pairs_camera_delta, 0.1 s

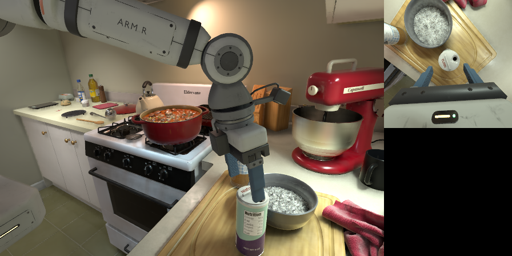R 100 100 384, 23 91 35, 29 28 -92, 77. Camera 418, -6 -94 -35

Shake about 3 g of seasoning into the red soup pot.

position x=-12 y=+7 z=+1 rotation rx=+3.4 ry=+12.3 rz=-7.9 grip=+14
